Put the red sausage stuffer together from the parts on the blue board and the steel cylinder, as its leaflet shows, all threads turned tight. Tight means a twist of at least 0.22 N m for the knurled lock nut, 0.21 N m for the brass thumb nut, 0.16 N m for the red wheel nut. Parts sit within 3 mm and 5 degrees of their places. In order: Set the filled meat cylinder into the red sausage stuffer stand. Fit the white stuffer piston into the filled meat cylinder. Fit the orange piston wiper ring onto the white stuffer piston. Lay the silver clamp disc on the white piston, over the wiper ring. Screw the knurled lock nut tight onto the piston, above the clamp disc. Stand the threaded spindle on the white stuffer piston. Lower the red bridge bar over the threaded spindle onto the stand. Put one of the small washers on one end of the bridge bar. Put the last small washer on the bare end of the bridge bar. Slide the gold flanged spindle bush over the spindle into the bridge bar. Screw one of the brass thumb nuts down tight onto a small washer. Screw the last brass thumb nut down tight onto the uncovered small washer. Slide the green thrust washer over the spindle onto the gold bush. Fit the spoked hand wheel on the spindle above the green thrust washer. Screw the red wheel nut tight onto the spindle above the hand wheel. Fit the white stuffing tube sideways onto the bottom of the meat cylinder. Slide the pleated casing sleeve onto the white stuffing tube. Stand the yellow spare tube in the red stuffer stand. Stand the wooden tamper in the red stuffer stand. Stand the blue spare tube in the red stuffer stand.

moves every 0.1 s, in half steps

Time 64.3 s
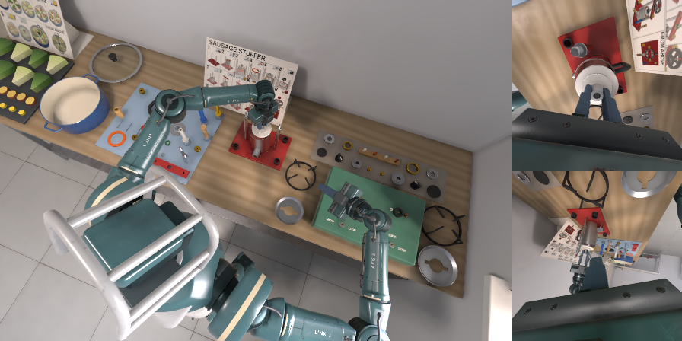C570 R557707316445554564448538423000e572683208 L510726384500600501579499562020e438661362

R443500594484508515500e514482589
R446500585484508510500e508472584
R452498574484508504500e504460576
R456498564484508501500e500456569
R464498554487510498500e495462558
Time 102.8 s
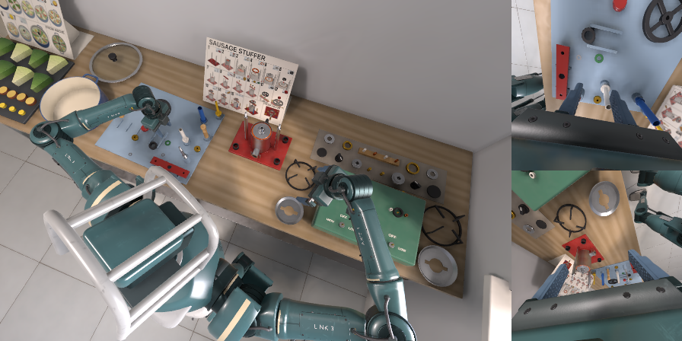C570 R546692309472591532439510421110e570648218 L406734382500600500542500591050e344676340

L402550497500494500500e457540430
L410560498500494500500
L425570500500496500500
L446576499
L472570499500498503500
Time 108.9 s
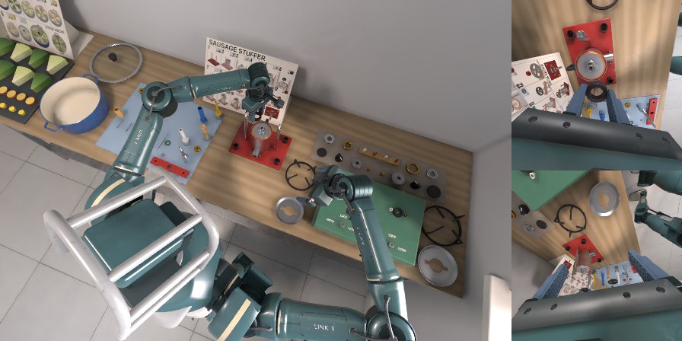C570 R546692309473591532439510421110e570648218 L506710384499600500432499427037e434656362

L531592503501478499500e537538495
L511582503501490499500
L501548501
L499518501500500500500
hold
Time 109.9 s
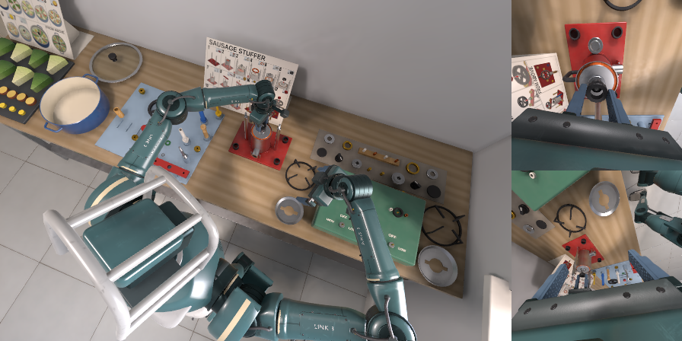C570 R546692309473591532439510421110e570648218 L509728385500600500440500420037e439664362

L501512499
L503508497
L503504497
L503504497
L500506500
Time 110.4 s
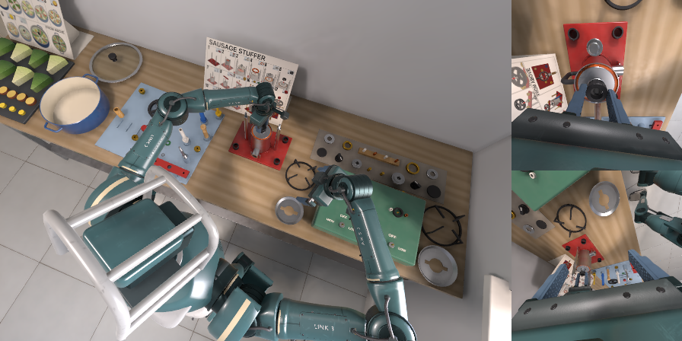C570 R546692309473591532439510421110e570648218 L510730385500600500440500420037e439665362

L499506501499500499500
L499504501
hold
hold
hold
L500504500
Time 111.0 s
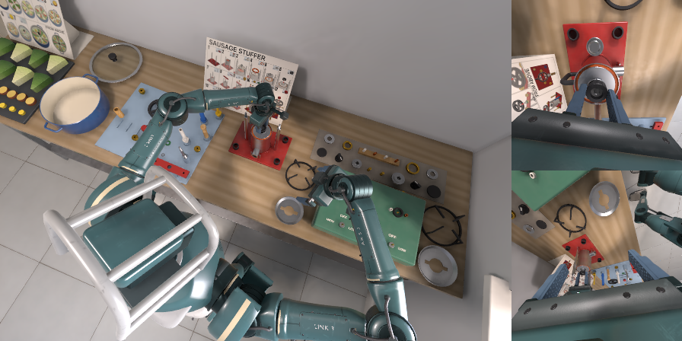C570 R546692309473591532439510421110e570648218 L510731385500600500440500420037e439665362

L500510500
L499514499500508500500
L500508500500548500500
L499508501500592500500
L499508501500612500500
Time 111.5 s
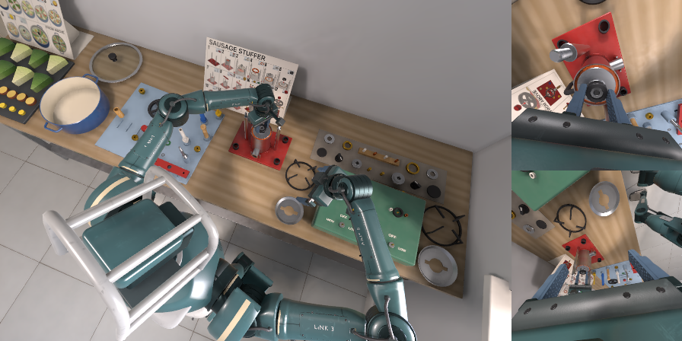C570 R546692309473591532439510421110e570648218 L510732385500600500417500444037e439667362

L499508501500616500500
L499508501500620500500
L499508501500620500500
L499508501500618500500
L499508501500618500500
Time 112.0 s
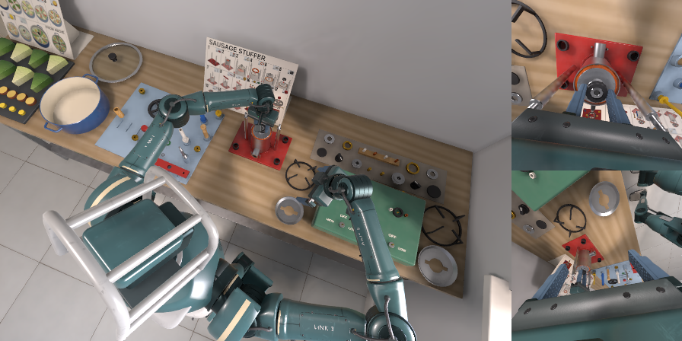C570 R546692309473591532439510421110e570648218 L510732385500600500416499555037e439668362

L499508501500618500500
L499508501499620499500
L499508501499620499500
L500508500500618500500
L500508500500618500500
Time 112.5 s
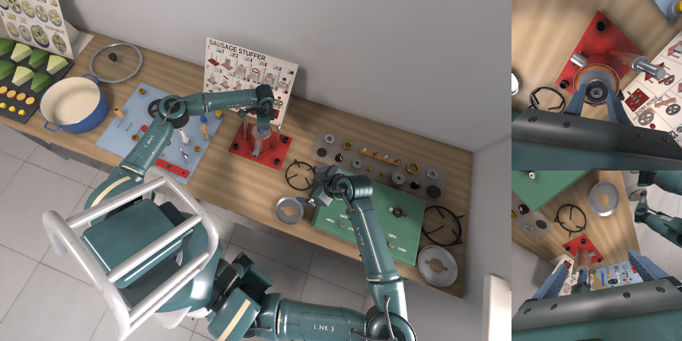C570 R546692309473591532439510421110e570648218 L510732385500600501508499600037e438670363

L500508500499620501500
L500508500499620501500
L500508500500618500500
L500508500500618500500
L500508500499620501500e501502499
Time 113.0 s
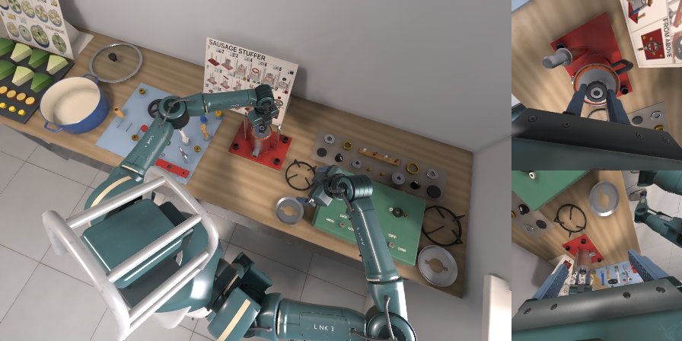C570 R546692309473591532439510421110e570648218 L510732385500600501591499540037e438671363

L500508500499618501500e501502499
L500508500500618500500e500500500
L500506500500620500500e501506501
L500504500500620500500
L500502500500618500500
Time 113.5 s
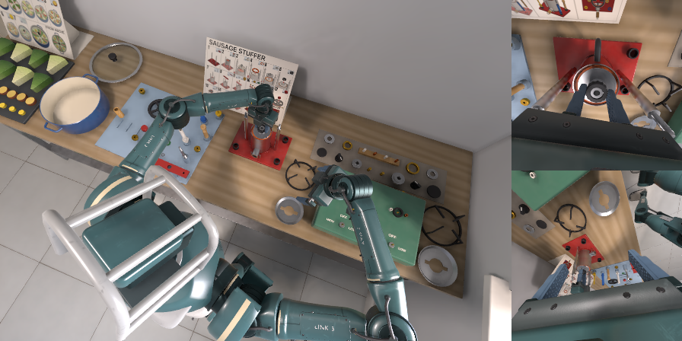C570 R546692309473591532439510421110e570647218 L510732385501600500579500439037e438671363

L497500500500610500511
L497500500500572500500
hold
L500500500500504500500
L501500501501492501500
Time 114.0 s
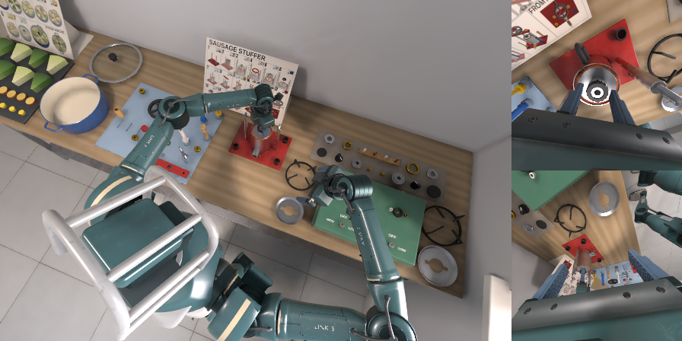C570 R546692309473591532439510421110e570648218 L509732385500600500547500412048e438672363

L501500501501450501500
L500498500500406500500
L500500500500384500500
L500500500500380500500
L500500500500378500500
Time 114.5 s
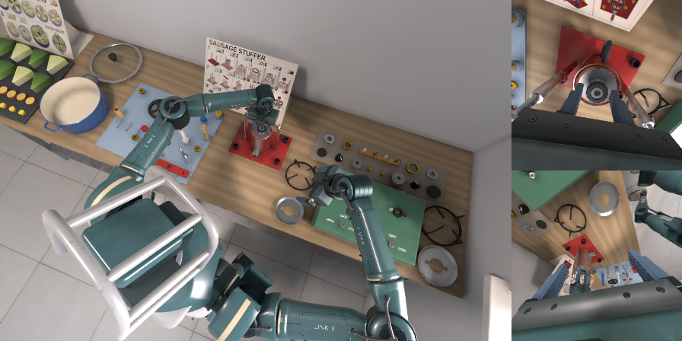C570 R546692309473591532439510421110e570647218 L510732385500600500598500481048e438672363

L500500500500378500500e499488499
L500500500500378500500
L500500500500378500500
L500500500500380500500
L500500500500380500500
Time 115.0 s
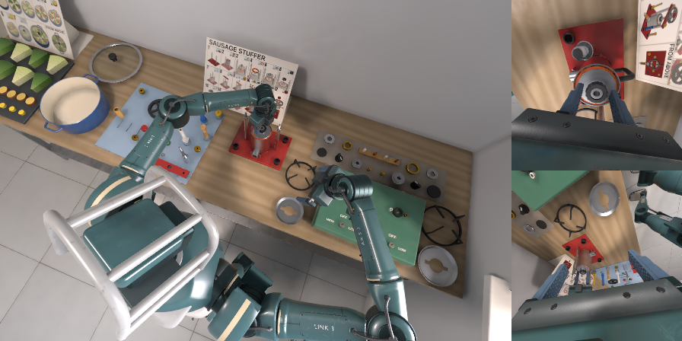C570 R546692309473591532439510421110e570648218 L510732385500600500560500580048e438670363

L500500500500380500500
L500500500500378500500
L500500500500378500500
L500500500500380500500
L500500500500380500500
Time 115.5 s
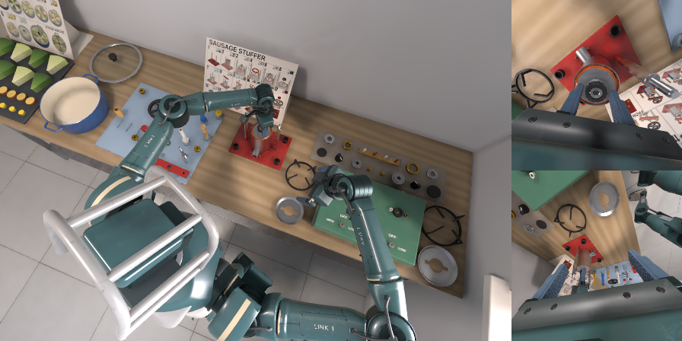C570 R546692309473591532439510421110e570648218 L510732385500600500456500590048e438669363

L500500500501378501500
L500500500501380501500
L500500500500380500500
L500500500500380500500
L500500500500378500500e500486497
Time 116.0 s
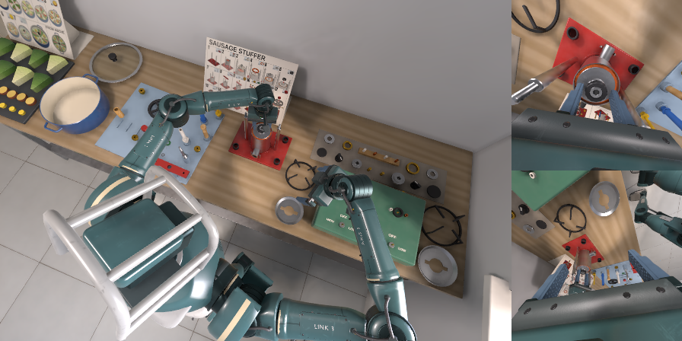C570 R546692309473591532439510421110e570648218 L509732385500600500401500512048e439668362

L501500499500378500500
L500500500500380500500
L500500500500380500500
L500500500500380500500
L500500500499378501500
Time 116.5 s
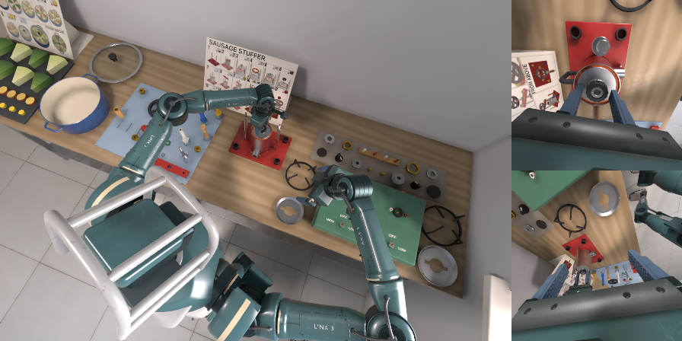C570 R546692309473591532439510421110e570648218 L510732385500600500455500411048e439666362

L499500499499388501460
L500500500500428500460
L500500500500472500460
L500500500500496500490
L500500500500502500490
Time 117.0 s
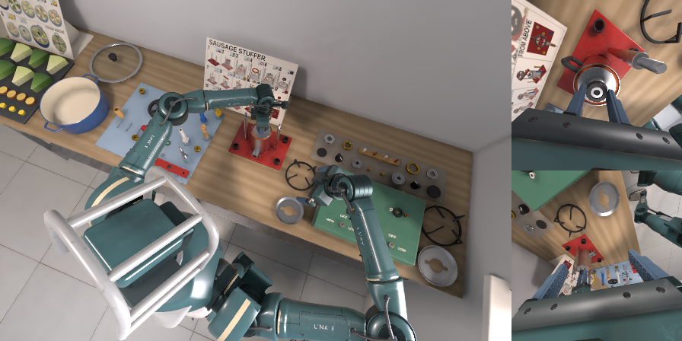C570 R546692309473591532439510421110e570648218 L510732385500600500497500400036e439665362

L500500500500502500490
L500500500500500500500
hold
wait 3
L500502500500550500500
L500504500500598500500
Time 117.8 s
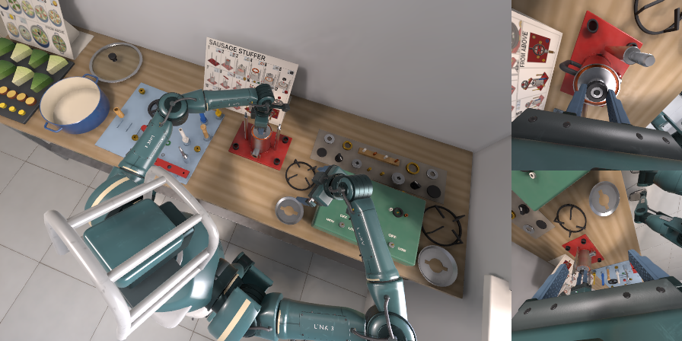C570 R546692309473591532439510421110e570648218 L510732385500600500472500404036e439665362

L500506500500618500500
L500508500500620500500
L500508500500620500500
L499508499500620500500
L499508499500622500500
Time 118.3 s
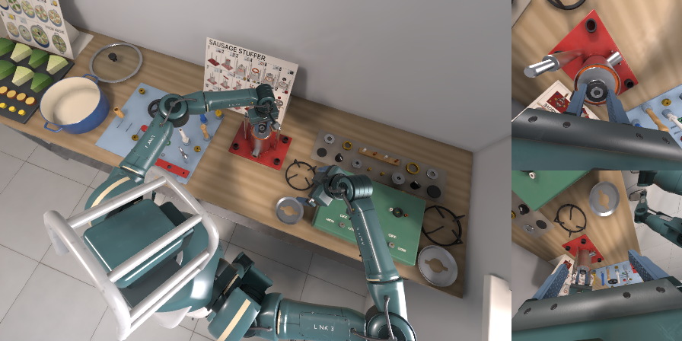C570 R546692309473591532439510421110e570648218 L510732385500600500402500480036e439667362

L499508499500622500500
L499508499500622500500
L497508500500620500500
L497508500500620500500
L499508501499620501500
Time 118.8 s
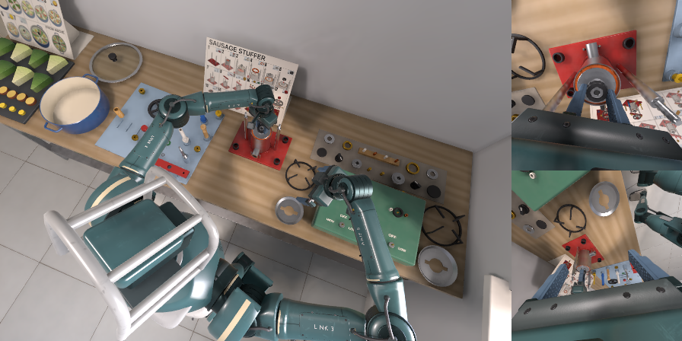C570 R546692309473591532439510421110e570648218 L510732385500600501439499579036e439669363

L499508501499622501500
L499508501500620500500e496502501
L499508501500620500500e496500501
L499508501499622501500
L497508503499622501500
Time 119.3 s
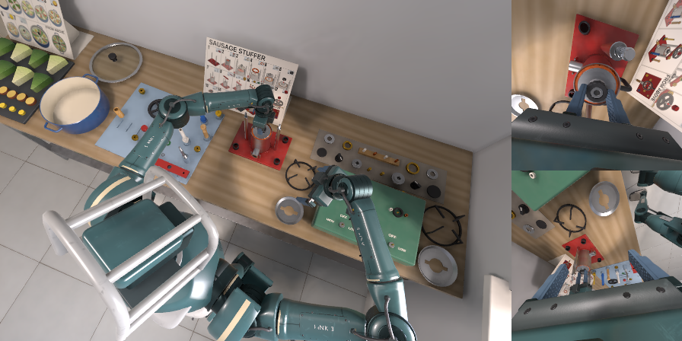C570 R546692309473591532439510421110e570648218 L510732385500600501533499594036e439670363

L499508501500620500500
L499508501500622500500
L499508501500622500500
L499508501500620500500
L499508501500622500500
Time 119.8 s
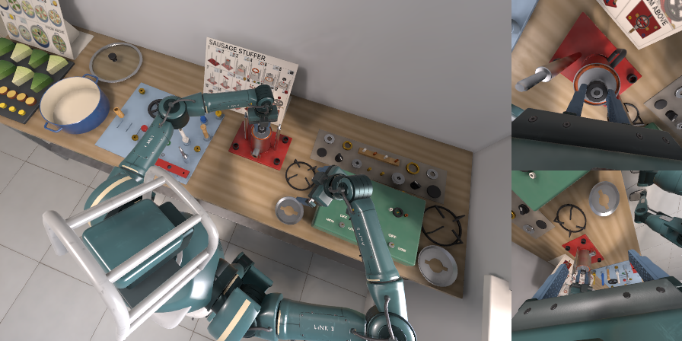C570 R546692309473591532439510421110e570648218 L510732385501600501599499513036e438671363

L500506503500622500500
L500504503500620500500
L500502503500620500500
L500502500500614500512
L500500500500572500500
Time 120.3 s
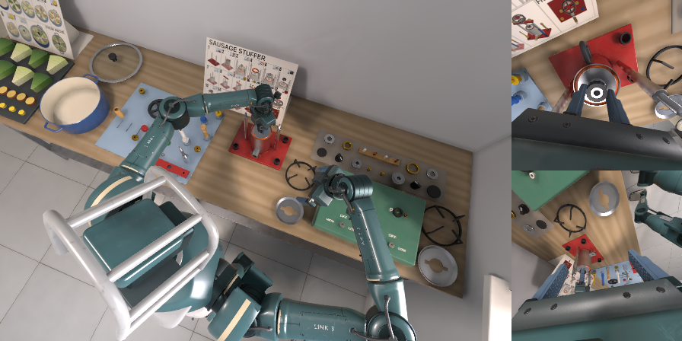C570 R546692309473591532439510421110e570648218 L510732385500600500551500414036e438672363

L500500500500528500500
hold
hold
hold
L500500500500492500500
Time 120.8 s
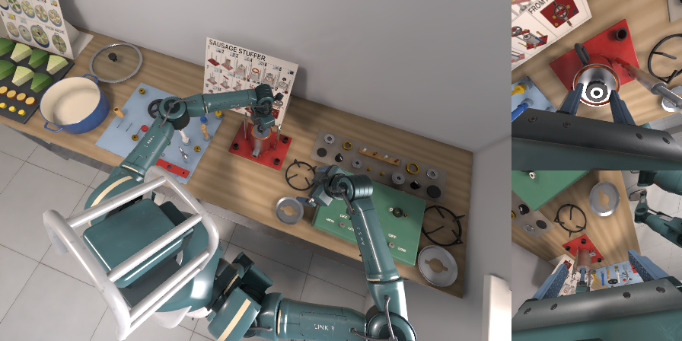C570 R546692309473591532439510421110e570648218 L510732385500600500547500412048e438672363

L500500500500450500500
L500500500500406500500
L500500500500384500500e503492500
L500500500500380500500
L500500500500380500500
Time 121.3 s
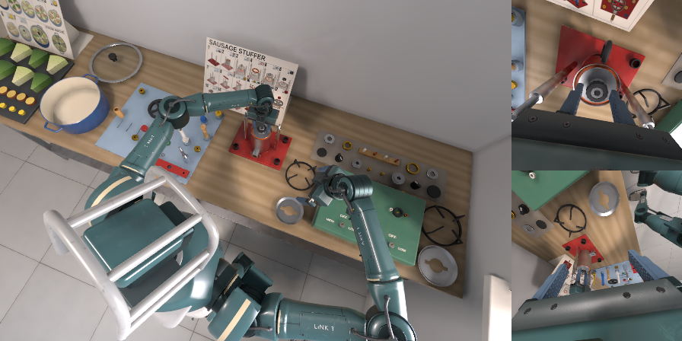C570 R546692309473591532439510421110e570648218 L510732385500600500598500482048e438671363

L500500500500380500500
L500500500500378500500
L500500500500378500500
L500500500500380500500
L500500500500380500500
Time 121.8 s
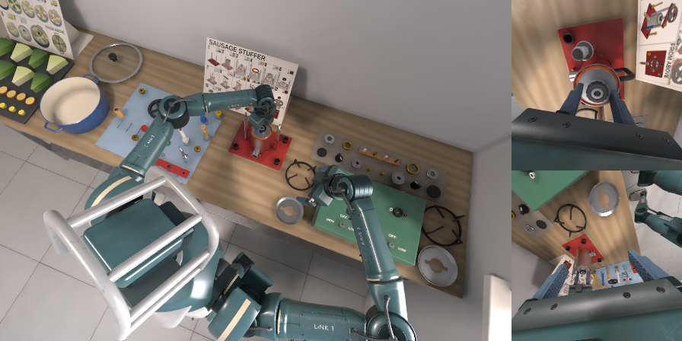C570 R546692309473591532439510421110e570648218 L510732385500600500560500580048e438671363

L500500500500378500500
L500500500500380500500e501490499
L500500500500380500500
L500500500500380500500
L500500500500378500500
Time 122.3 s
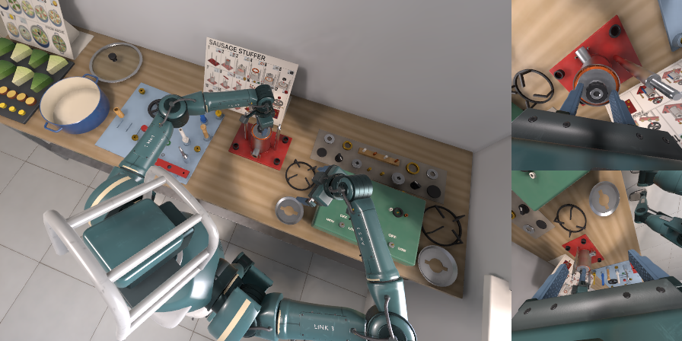C570 R546692309473591532439510421110e570648218 L509732385500600500456500590048e438669363

L500500500500378500500
L500500500500380500500
L500500500500380500500
L500500500500380500500
L500500500500380500500
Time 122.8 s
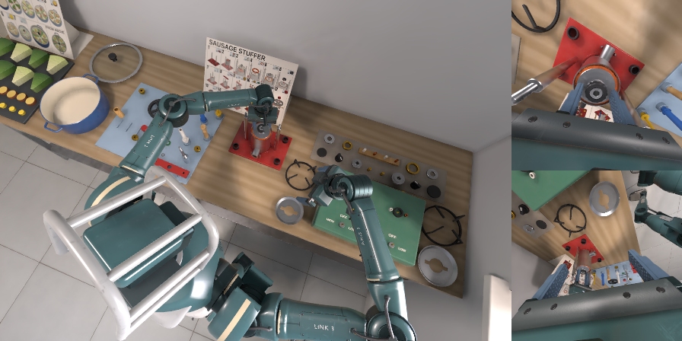C570 R546692309473591532439510421110e570648218 L509732385500600500400500501048e438668363

L500500500499380501500
L501500499499378501500e504490496
L500500500501378501500
L500500500501380501500
L500500500500380500500
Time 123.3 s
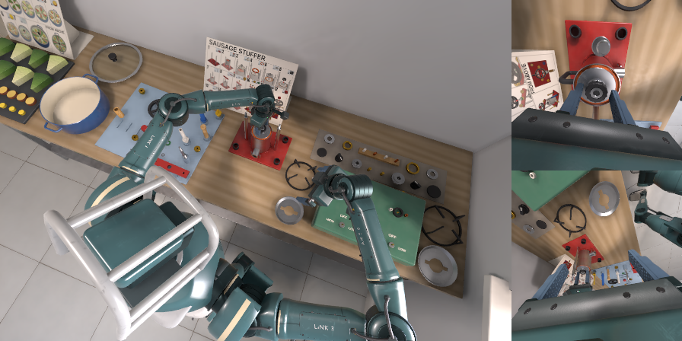C570 R546692309473591532439510421110e570648218 L510732385500600500455500411048e439666362

L500500500500388500460
L500500500500428500460
L500500500500472500460
L500500500500496500463
L500500500
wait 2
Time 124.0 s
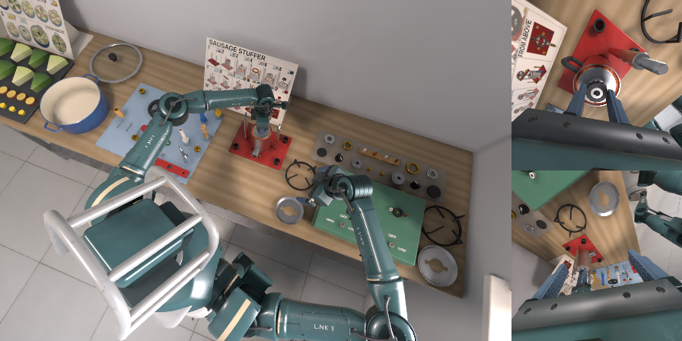C570 R546692309473591532439510421110e570648218 L510732385500600500497500400036e439665362

L500502500500550500500
L500504500500600500500
L500506500500620500500
L500508500500620500500
L500508500500620500500
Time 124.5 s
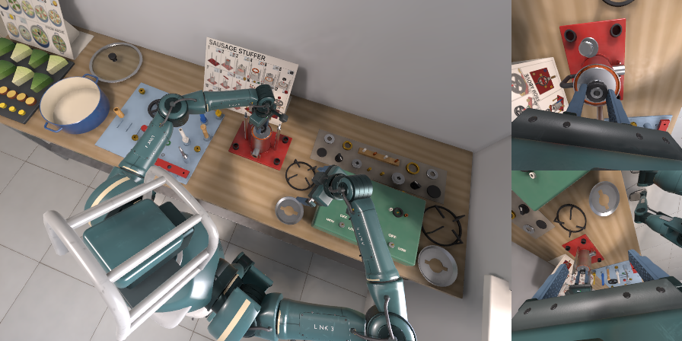C570 R546692309473591532439510421110e570648218 L510732385500600500427500432036e439667362

L500508500500622500500
L500508500500620500500
L499508499500622500500
L497508500500622500500
L497508500499622501500
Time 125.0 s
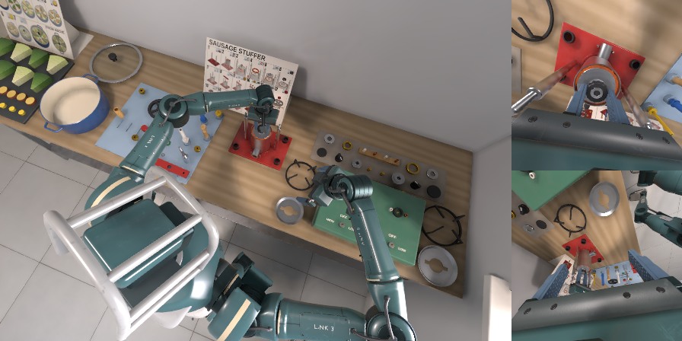C570 R546692309473591532439510421110e570648218 L510733385500600501403500524036e439669362

L497508500499622501500e503502500
L499508501500620500500
L499508501500622500500
L499508501500622500500
L499508501499620501500
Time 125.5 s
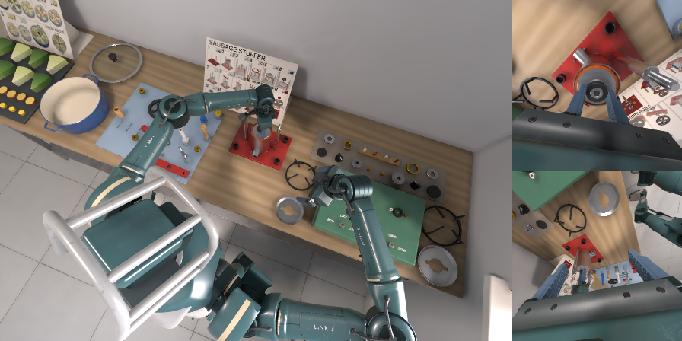C570 R546692309473591532439510421110e570648218 L510733385500600501490499599036e438669363

L499508501500620500500
L499508501500622500500
L499508501500622500500
L499508501500620500500
L499508501500620500500
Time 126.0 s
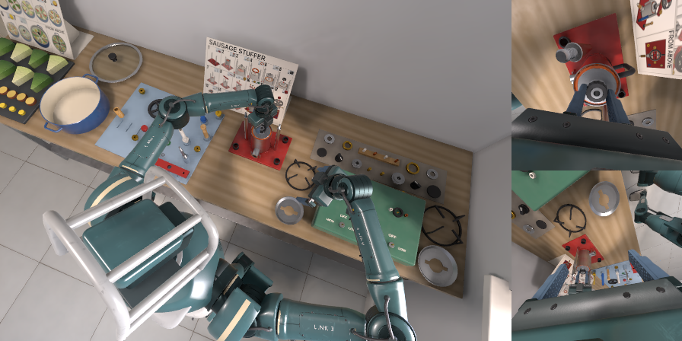C570 R546692309473591532439510421110e570648218 L510733385501600500584499553036e438671363

L499508501500620500500
L499508501500622500500
L499506501500622500500
L499504501500622500500
L499502501500620500500
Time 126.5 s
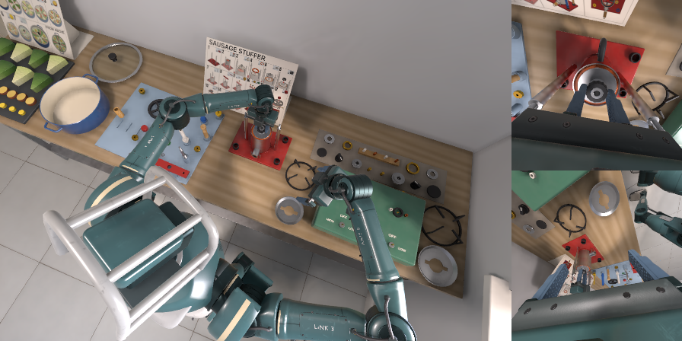C570 R546692309473591532439510421110e570648218 L510733385500600500586500448036e438672363

L500500503500612500512
L500500503500572500500
L500500500500528500500
hold
L500500500500492500500
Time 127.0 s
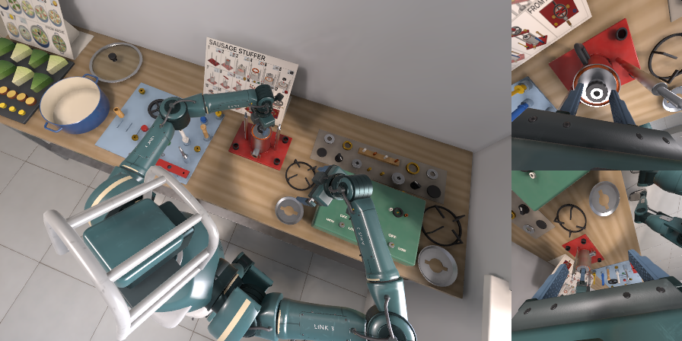C570 R546692309473591532439510421110e570648218 L510733385500600500547500411048e438673363

Re500500500 L500500500500450500500e500492500
L500500500500406500500
L500500500500384500500
L500500500500378500500
L500500500500378500500
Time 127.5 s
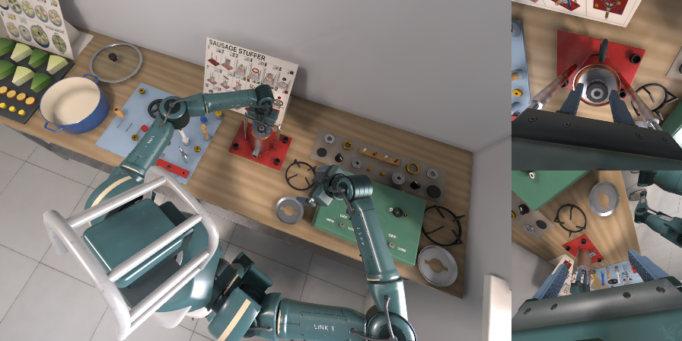C570 R546692309473591532439510421110e570648218 L509733385500600500592500460048e438671363

L500500500500380500500
L500500500500380500500
L500500500500378500500
L500500500500378500500
L500500500500378500500
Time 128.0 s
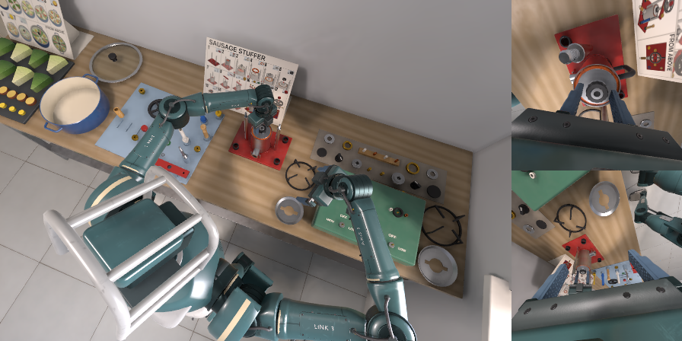C570 R546692309473591532439510421110e570648218 L510733385500600500568500573048e438671363

L500500500500380500500e501488499
L500500500501380501500
L500500500501380501500
L500500500500380500500
L500500500500378500500
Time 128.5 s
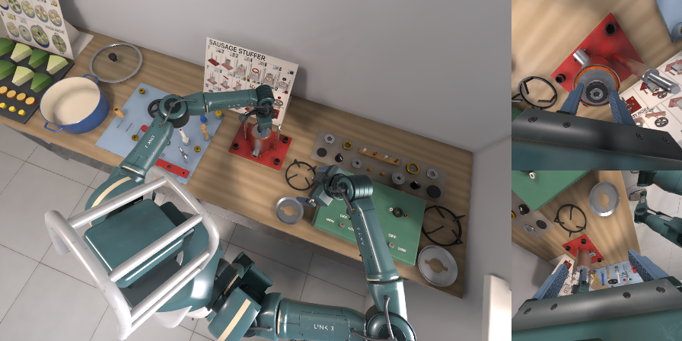C570 R546692309473591532439510421110e570648218 L509733385500600501477499597048e439669363

L500500500500378500500
L501500499500378500500
L500500500500380500500
L500500500500380500500
L500500500500378500500
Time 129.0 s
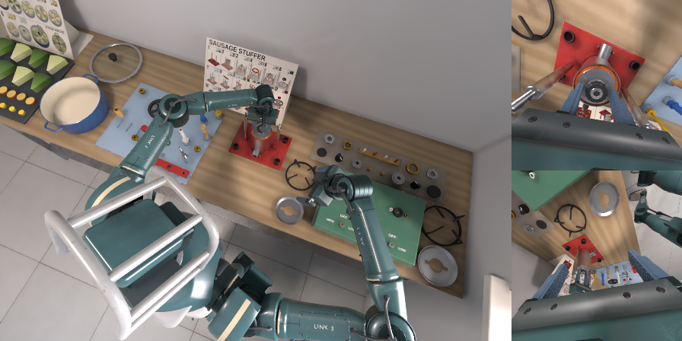C570 R546692309473591532439510421110e570648218 L510733385500600500403500522048e439668362

L500500500500380500500
L500500500500380500500
L501500499500380500500
L501500499500378500500
L500500500499378501500
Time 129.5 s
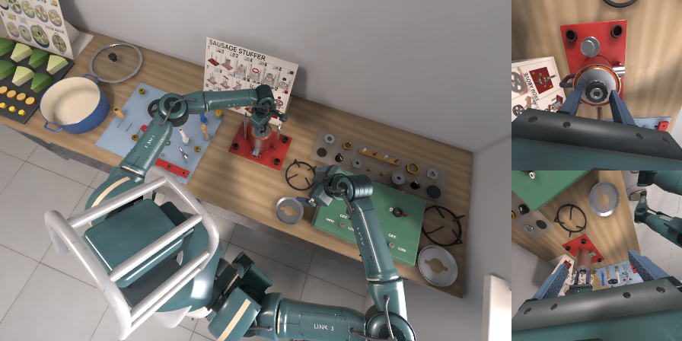C570 R546692309473591532439510421110e570648218 L510733385500600500445500416048e439667362

L500500500499388501460
L500500500500428500460
L500500500500472500460
L497500500500496500462
hold
